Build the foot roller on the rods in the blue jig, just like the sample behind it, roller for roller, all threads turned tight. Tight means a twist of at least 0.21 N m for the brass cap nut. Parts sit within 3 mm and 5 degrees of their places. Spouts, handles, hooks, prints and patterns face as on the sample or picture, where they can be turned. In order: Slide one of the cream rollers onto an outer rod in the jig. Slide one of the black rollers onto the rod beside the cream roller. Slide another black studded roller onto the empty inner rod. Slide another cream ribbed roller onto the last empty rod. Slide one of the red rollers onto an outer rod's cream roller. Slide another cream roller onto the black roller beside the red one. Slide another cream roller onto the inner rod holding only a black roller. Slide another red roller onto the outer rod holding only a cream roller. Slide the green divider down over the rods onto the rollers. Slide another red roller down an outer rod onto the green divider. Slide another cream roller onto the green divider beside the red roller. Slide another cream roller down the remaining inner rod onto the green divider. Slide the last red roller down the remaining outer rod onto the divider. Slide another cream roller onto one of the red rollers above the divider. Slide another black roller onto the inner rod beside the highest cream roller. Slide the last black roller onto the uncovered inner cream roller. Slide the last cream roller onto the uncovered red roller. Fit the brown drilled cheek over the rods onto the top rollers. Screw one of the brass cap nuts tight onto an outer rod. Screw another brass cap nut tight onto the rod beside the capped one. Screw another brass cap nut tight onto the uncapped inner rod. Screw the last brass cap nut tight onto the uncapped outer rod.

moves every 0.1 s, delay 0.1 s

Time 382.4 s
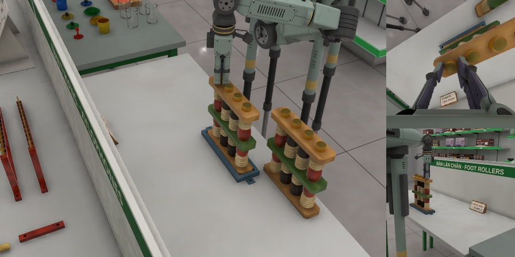C540 R520687536500600500516499401032e606651548

R500500500500445500500e500501499
R500500500500444500500e500500500
R500500500500444500500e500499501
R500500500500444500500e501498501
R500500500500443500500e500498501
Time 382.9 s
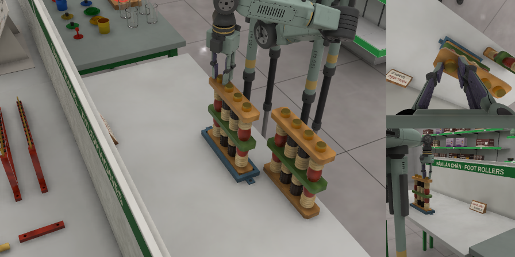C540 R520687536500600500588500452032e606651548

R500500500500444500500e500502498
R500500500500445500500e500504497
R500500500500444500500e500502499
R500500500500444500500e501500500
R500500500500443500500e502494505
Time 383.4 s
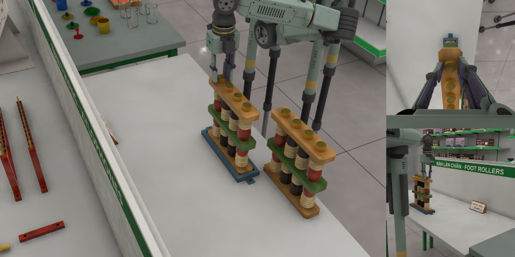C540 R520687536500600500586500551032e606651547

R500500500500446500500e502494505
R500500500500450500500
R500500500500460500500
R500500500499475500500
hold
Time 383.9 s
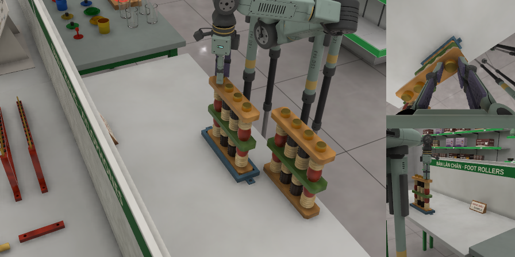C540 R520687536500600500517500598032e606646551

R500500500
hold
R500500500500502500468
R500500500500509500500
R500500500501520500500
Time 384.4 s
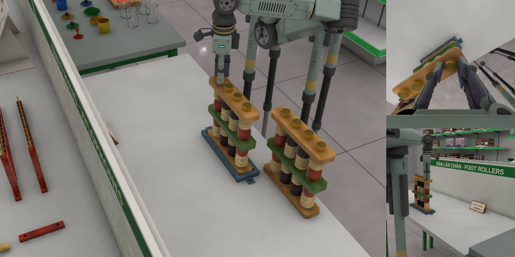C540 R520687536500600499519501598028e607646551

R500500500501536500500
R500500500500548500500
R500500500500555500500e494526482
R500500500500557500500
R500500500500555500500e496513492
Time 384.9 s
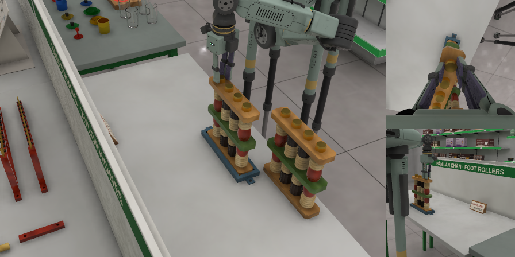C540 R520687536500600500581500559026e605656544

R500500500500555500500e500500500
R500500500500556500500e500500500
R500500500500557500500e500500500
R500500500500555500500e501498501
R500500500500556500500e500501499
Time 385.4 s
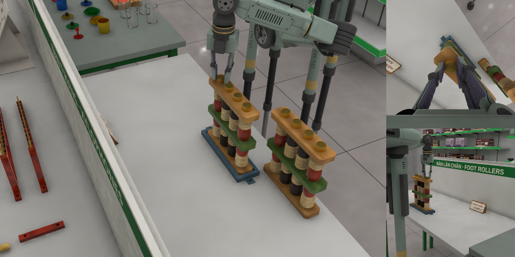C540 R520687536500600500592500461026e604659542

R500500500500556500500e500500500
R500500500500556500500e501497501
R501500500500556500500e499501499
R500500499500556500500e499501499
R500500499500556500500e500498501
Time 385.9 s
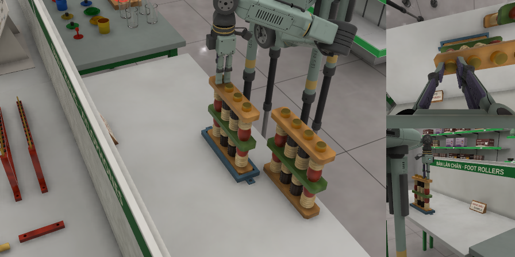C540 R520687536500600500514500401026e604659542

R501500500500556500500e499501499
R501500499500556500500e500500500
R500500499500555500500e500496502
R500500499500555500500e499501499
R500500499500556500500e499501499
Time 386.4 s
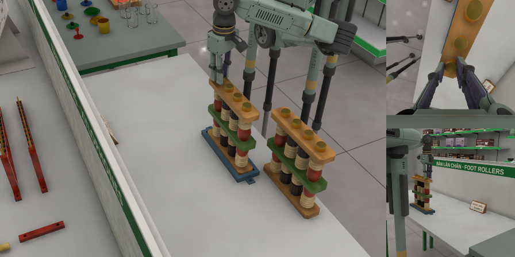C540 R520687536500600500423500436026e604659542

R500500499500556500500e499503498
R500500499499556500500e499502499
R500500499499555500500e501497502
R500500499500557500500e500499500
R500500500500557500500e500502499
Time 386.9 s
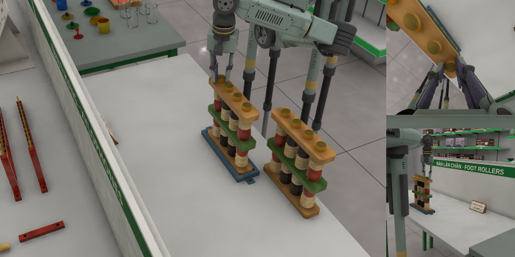C540 R520687536500600500406500533026e604660542

R500500500500555500500e500501499
R500500500500549500500e500501499
R500500500500539500510
R500500500500515500506e499503498
R500500500500489500500
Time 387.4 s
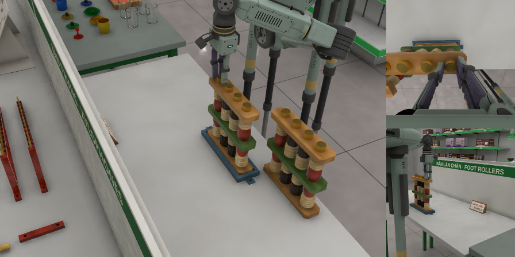C540 R520687536500600500461500592032e603662541

R500500500500467500500e506483510
R500500500500453500500
R500500500500448500500e507474517
R500500500500447500500e505481513
R500499500500445500500e502491506
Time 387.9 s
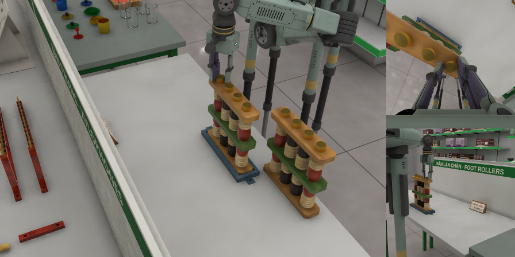C540 R520688536500600500411500545032e605653546

R500500500500446500500e501499501
R500500499500446500500e500500500
R500500500500446500500e500500500
R500500500499446500500e500500500
R500500500499446500500e500503498
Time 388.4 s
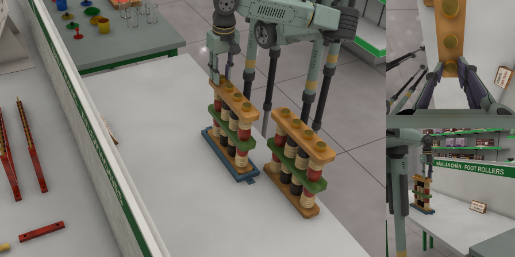C540 R520687536500600500419500442032e606651547

R500500500500446500500e500499500
R500500500500445500500e500498501
R500500500500446500500e500502499
R500500500500447500500e500500500
R500500500500445500500e501498501
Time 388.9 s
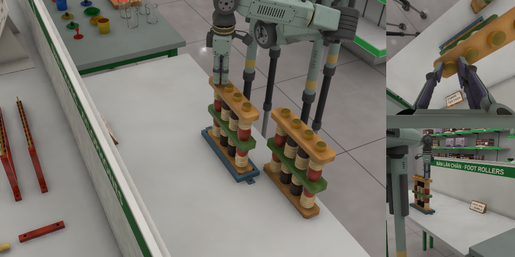C540 R520687536500600500494500400032e606651547

R500500500500445500500e500501499
R500500500500447501500e500504497
R499500500500447500500e501499501
R500500501500452500500e500498501
R500500500500462500468e500500500
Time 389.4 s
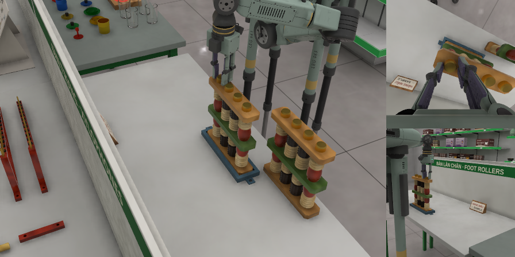C540 R520687536500600500580500440032e606651547

R500500499500485500500
R500500500500510500500
R500500501500533500500
R501500500500548500500e494524484
R500500500500553500500e495516490
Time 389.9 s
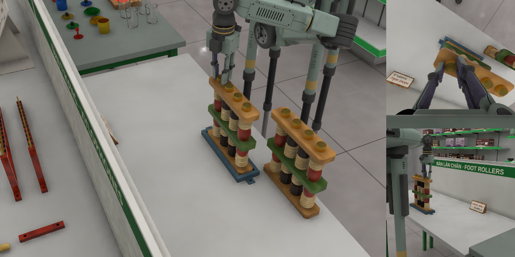C540 R520687536500600500568500426026e604657543

R500500500500555500500e497509494
R500500500500553500500e500501499
R500500499500553500500e499502499
R500500499500554500500e500501499
R500500499500555500500e501497502
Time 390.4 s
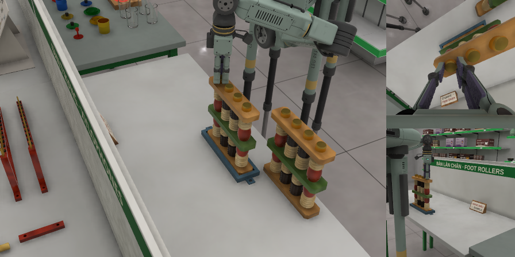C540 R520687536500600500484500401026e604660542

R501500499500553500500e500499500
R501500499500554500500e500501499
R500500499500554500500e499499500
R500500499500554500500e500499500
R500500499500554500500e500498501
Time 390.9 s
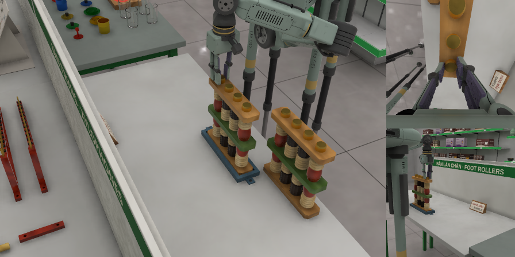C540 R520687536500600500409500459026e604660542

R500500499500554500500e500498501
R500500499500553500500e499502498
R500500500500493500500e500500500
hold
R500500500500485500500
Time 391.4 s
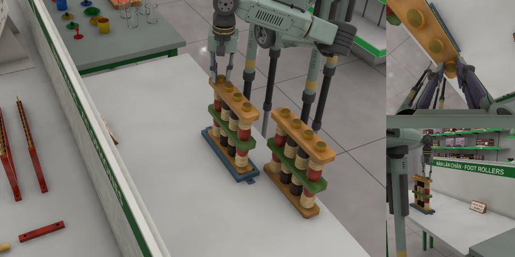C540 R520688536500600500400500503026e604659542

hold
hold
R500498500500505500500
R500498500500511500500
R500498500500514500500e500496502
R500498500500513500500e503489506
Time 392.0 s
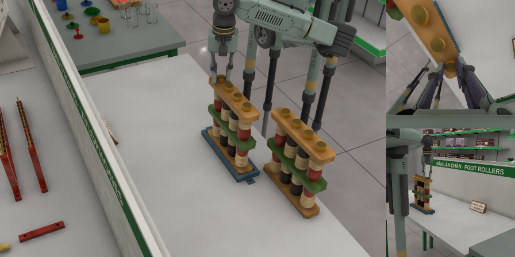C540 R520687536500600501400500509026e603661541

R500498500500512500500
R500498500500511500500
R500498500500509500500e500501499
R500498500499507501500
hold
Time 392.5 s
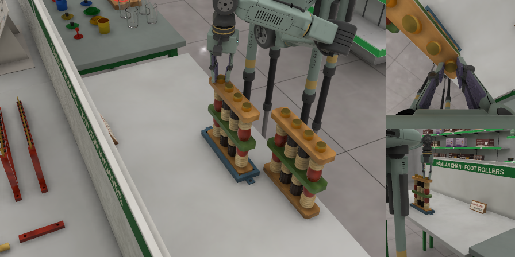C540 R520687536500600501404500528026e604659542

R500498500500502500500
hold
hold
R500498500500503500500
R500498500500505500500
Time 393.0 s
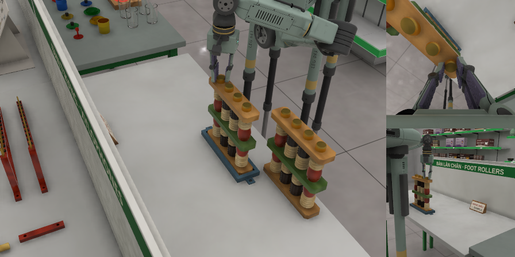C540 R520687536500600500405500531026e604659542

R500498500500506500500
R500498500500505500500
hold
hold
R500500500500500500500
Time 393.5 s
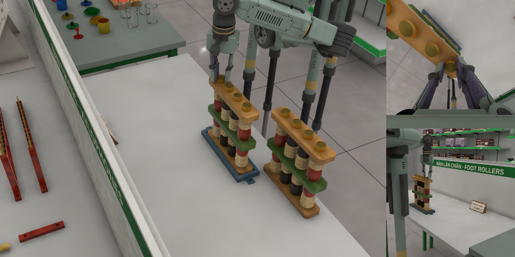C540 R520687536500600501407500536026e603660541

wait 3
R500500500500500500510
R500500500500500500507
hold
hold
R500499500
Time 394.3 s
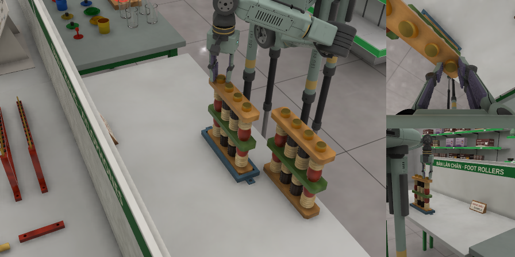C540 R520687536500600501407500536033e603660541

R500493500500501500500
R500486500500501500503
R504483502
R510485505500500500513
R520488509e517496509
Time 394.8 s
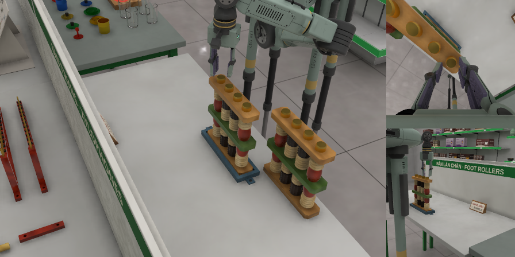C540 R521682536500600501407500537037e602658542

R530493514500500500521e529494517
R537496517e536497520
R540496519500500500513e538498523
R536497517e533499522
R529498514500500499506e525501518
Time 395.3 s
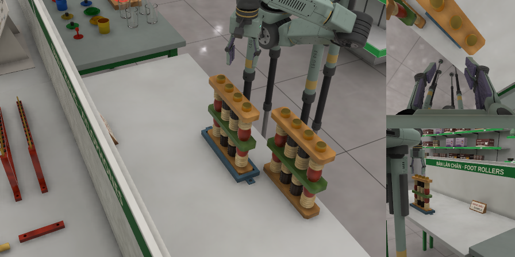C540 R538678545499600500407499537067e617657550

R519498509e516500513
R512499505e511497511
R506499503e506496507
Re502498503
hold
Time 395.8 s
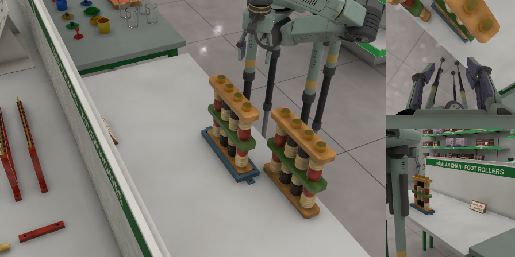C540 R546678548500600500407500537070e626656558

hold
hold
hold
hold
hold
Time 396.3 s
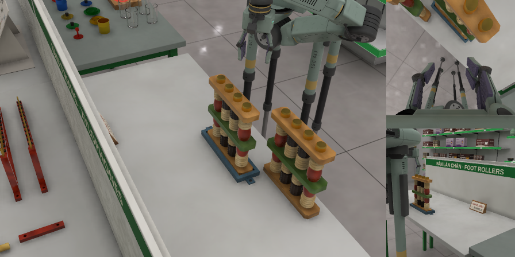C540 R546678548500600500407500537070e626656558

hold
hold
hold
hold
hold
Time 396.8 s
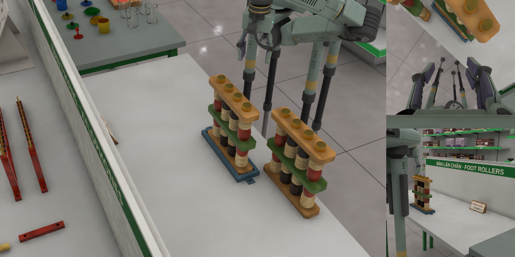C540 R546678548500600500407500537070e626656558

done
